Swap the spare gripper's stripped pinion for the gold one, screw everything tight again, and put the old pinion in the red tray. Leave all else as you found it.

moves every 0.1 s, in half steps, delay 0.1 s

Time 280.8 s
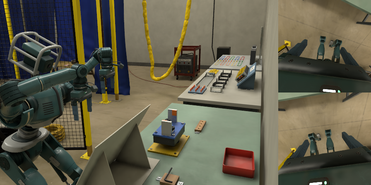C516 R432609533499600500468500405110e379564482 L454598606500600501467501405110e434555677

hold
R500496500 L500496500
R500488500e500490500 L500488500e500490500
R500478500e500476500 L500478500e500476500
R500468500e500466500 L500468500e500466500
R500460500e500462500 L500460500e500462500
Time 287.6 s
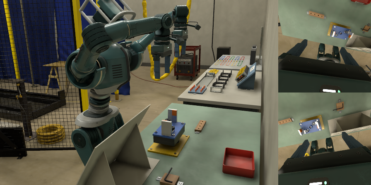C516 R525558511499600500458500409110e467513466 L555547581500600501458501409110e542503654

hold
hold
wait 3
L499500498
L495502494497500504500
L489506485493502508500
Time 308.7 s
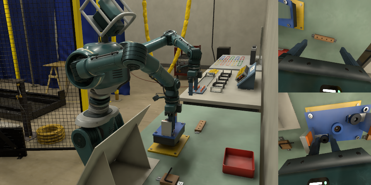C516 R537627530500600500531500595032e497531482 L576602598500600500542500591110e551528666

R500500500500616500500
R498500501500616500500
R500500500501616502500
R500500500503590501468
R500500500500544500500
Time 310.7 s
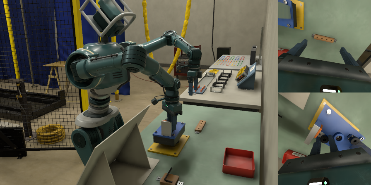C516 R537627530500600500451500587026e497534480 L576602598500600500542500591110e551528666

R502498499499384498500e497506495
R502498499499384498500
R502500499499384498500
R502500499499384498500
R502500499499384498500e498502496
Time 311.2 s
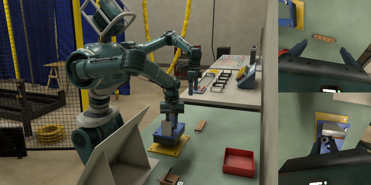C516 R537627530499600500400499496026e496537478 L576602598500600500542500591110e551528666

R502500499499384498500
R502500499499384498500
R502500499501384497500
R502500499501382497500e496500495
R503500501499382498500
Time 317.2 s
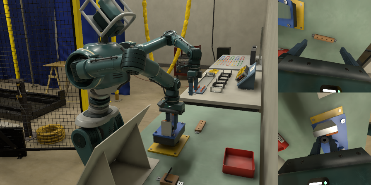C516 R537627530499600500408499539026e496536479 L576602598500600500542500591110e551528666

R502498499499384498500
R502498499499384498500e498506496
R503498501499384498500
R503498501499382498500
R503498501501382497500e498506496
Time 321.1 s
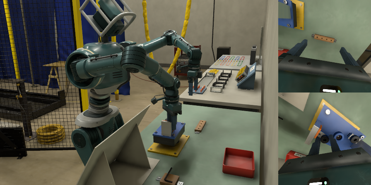C516 R537626530500600500476500597032e496533480 L576602598500600500542500591110e551528666

R500500500503616501500
R500500500503616501500e502484510
R500500500500616500500
R500500500500616500500
R500500500501616502500
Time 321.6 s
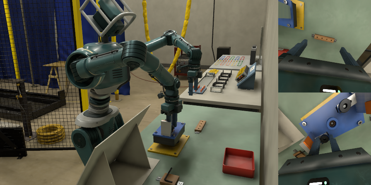C516 R537626530500600500576500566032e497529483 L576602598500600500542500591110e551528666

R500500500503616501500
R500500500500590500468e502482514
R498500501500544500500
R500500500
hold
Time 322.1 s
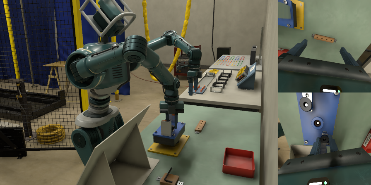C516 R537626530500600500599499487026e498526486 L576602598500600500542500591110e551528666

R500500500500474500500
R500500500500426500500
R500498500500394500500
R500498500500386500500
R500498500497384499500e498512492
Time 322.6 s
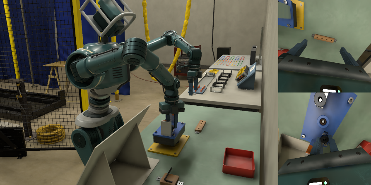C516 R537626530500600500595500533026e497528483 L576602598500600500542500591110e551528666

R500498500497384499500
R500498500497384499500
R500498500500384500500
R500498500500384500500e496508491
R500498500499382498500
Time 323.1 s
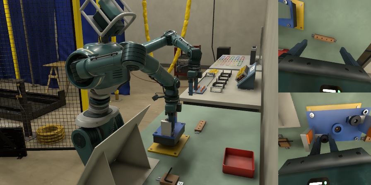C516 R537626530500600500515500599026e497533481 L576602598500600500542500591110e551528666

R500498500499382498500
R500498500499384498500
R500498500499384498500e497506495
R500498500499384498500
R502498499499384498500
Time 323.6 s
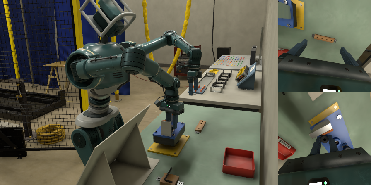C516 R537626530500600500419500558026e496535479 L576602598500600500542500591110e551528666

R502498499499384498500
R502498499499384498500e498504496
R502498499499384498500
R502498499499384498500
R502498499501384497500
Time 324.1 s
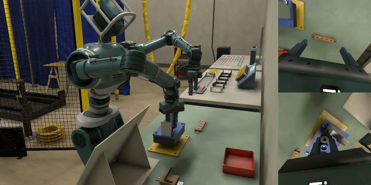C516 R537626530499600500411499455026e496538478 L576602598500600500542500591110e551528666

R502498499501382497500e496502495
R502498499501382497500
R502498499499384498500
R500500500499384498500
R500498500499410498500e500498500
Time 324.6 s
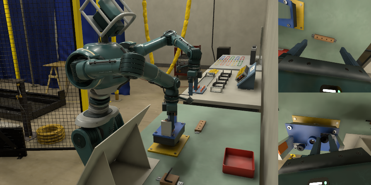C516 R537626530500600500500500400026e495540477 L576602598500600500542500591110e551528666

R500492500499456498500
R501492502
hold
R500498500
hold
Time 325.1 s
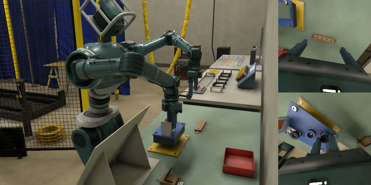C516 R537625530501600500540500408026e495539476 L576602598500600500542500591110e551528666

hold
hold
hold
R500502500
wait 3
Re503488507
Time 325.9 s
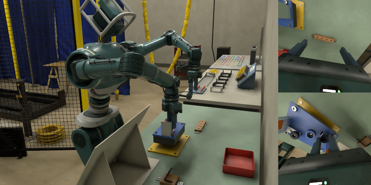C516 R537625530501600500540500408026e495539476 L576602598500600500542500591110e551528666

R499502503e507462519
Re510446531
Re510444535
Re510446540
Re509456538
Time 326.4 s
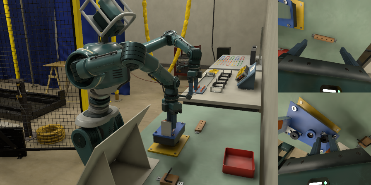C516 R537625530501600500540500408026e497529482 L576602598500600500542500591110e551528666

hold
hold
R499500498
hold
hold
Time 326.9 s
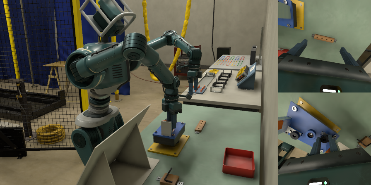C516 R537625530501600500540500408026e497523486 L576602598500600500542500591110e551528666

R500466500499500503500e488494488 L480502481500514500460
R503434496499502503500e475494470 L458504458500530500460
R512426474499514503500e469496462 L439506436500546500460
R525438449500530500500 L429508423500556500460
R541466422500548500500 L422510417500562500460e522486424
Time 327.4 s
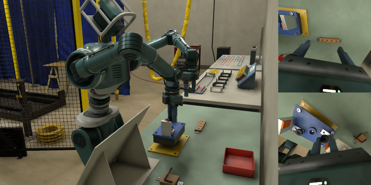C516 R538614528499600500536500407026e493523481 L568603589500600500560500580087e553527660

R552490403500562500500 L420510418500562500460e519486412
R554502393500568500500e488534470 L422510417500562500468e517492408
R554508393500568500500e494540472 L421510415500562500500e511496405
R547530403500560500500 L423516419500560500500e506504400
R539556422497550499500 L430526426501554502500e504516405
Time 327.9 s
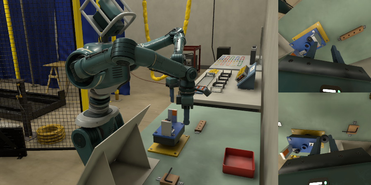C516 R551610503499600501481500402026e488527474 L547606566501600500594499533042e558524636

R525588455497530499500 L457546454499534503500e505526434
R511610486e516578497 L483560482498512501500
R502620499499500498500e514586498 L499542498
R499618503e518574509
R499598503
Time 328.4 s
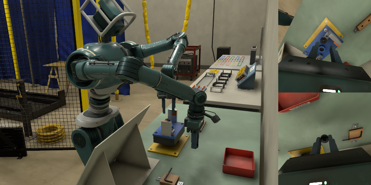C516 R556634491499600500457499410026e493545473 L536617556500600500600500507037e559530620

R500574504
R501548502
R499532503
R501516502
hold
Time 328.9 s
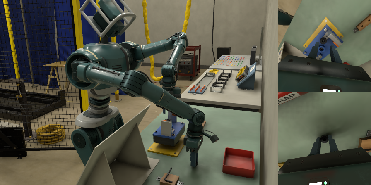C516 R556653492499600499458499409026e496556476 L536616556500600500600500507037e559530620

hold
hold
hold
R500508500502500499511 L497530499
L495556498
R500504500 L496556500
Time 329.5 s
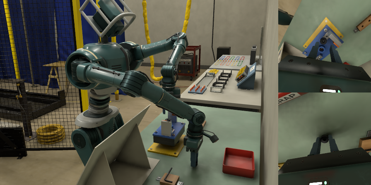C516 R556653492499600500458499409031e496557477 L536619556500600500600500507037e560531620

L497540499500500500463
L498522501
L500508500
hold
R500496500
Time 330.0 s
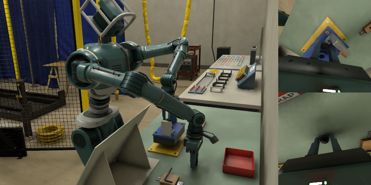C516 R556653492500600500458500409037e496557476 L535628556500600500600500507026e561537617

R500474500
R500446500 L500502500500494500500
R502420499 L500502500500452500500e499492498
R500406500 L500502500500408500500
R500398500 L500500500500388500500
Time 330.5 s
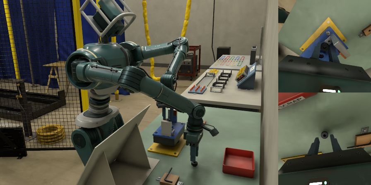C516 R556643492500600500458500409037e494550474 L535628556500600500598500522026e560536617

R500398500e484438494 L500500500499384498500e500496500
R500398500 L500500500499382498500
R496406497 L502500499498382501500e498496496
R482432486 L502500499498384501500
R472464478 L502500499499384498500e497496495
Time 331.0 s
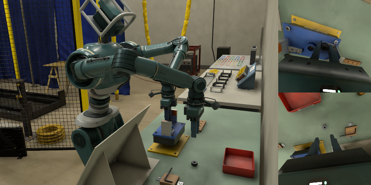C516 R556615492500600500458500409037e489534472 L535628556500600500527500596026e560535616

R479488483 L502500499499384498500
L502500499499384498500e496490497
R500500500 L502500499499384498500
R502500499498500501500 L502500499499384498500
L502500499499382498500e498494496
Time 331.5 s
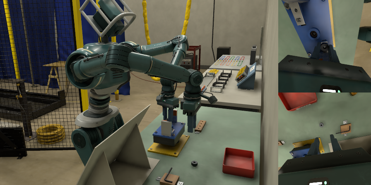C516 R552611488500600500458500409037e484531469 L535628556500600500427500568026e560534616

L502500499499382498500
L502500499499384498500e497494495
L502500499499384498500e495490494
L502500499499384498500
L502500499501384497500e497492493
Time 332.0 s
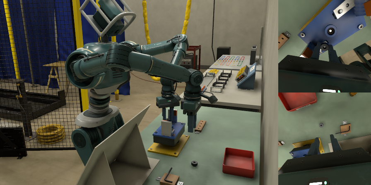C516 R552611488499600499458499409037e484531469 L535628556499600500406499466026e559532615

L502500499502384499500
L502502499502382499500e496490491
L502502499501382497500
L502500499501384497500e493488490
R500500500 L502500499501384497500
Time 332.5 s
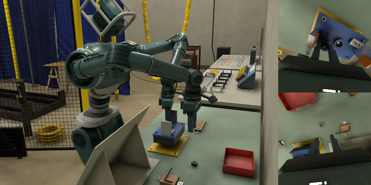C516 R552610488500600499458499409037e484531469 L535628556499600500488500401026e559530614

L502500499500392500500e494488492
L502500499500432500500
hold
L502502499499496498500
hold
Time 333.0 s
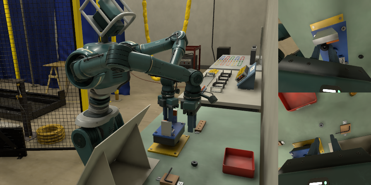C516 R552610488499600500458499409037e484531469 L535628556499600500557501418026e557528613

hold
hold
hold
L502502499500502500510
L502502499500502500506
hold
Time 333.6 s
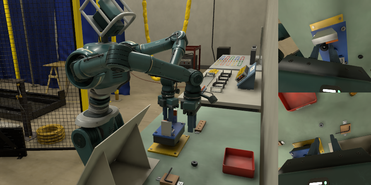C516 R552610488499600500458499409037e484531469 L535628556500600500558500418034e557528613

L498500501
L498498501500526500500
L500498500500572500500
L500500500500604500500e504510505
L501502502500614500500
